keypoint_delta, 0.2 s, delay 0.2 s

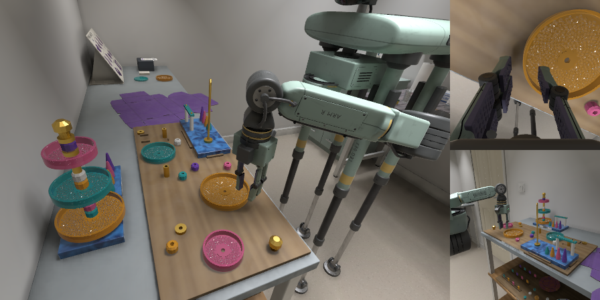R 83 379 436, 0 100 1, -79 -1 61, 33. Base. Camera 450, 4 53 85, 100 -7 0

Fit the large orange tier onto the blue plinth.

R499502498499501497499501497 B500500500
